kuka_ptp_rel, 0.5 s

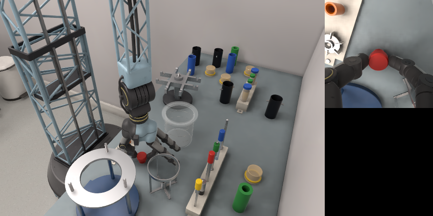R joints 24 80 0 100 3 1 -51, 557 -218 38, 0 1 -100, 91 42 0, 30, tips 0 -29 176, 30 123 159, 0 25 177, -30 122 159. Torso joints 907. Base. Camera 917 -676 746, -39 65 -65, 86 51 0

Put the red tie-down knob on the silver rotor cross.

PTP_REL {A1 -0.02, A2 -6.01, A3 -0.03, A4 5.06, A5 -0.36, A6 0.94, A7 0.40}
GRIP(14.0)
SET_thumb({thumb_x 0.0, thumb_y 6.1, thumb_z -2.7})
SET_index({index_x 0.0, index_y -10.7, index_z 6.9})
SET_middle({middle_x 0.0, middle_y -7.4, middle_z -3.3})
SET_ring({ring_x 0.0, ring_y -10.4, ring_z 6.7})
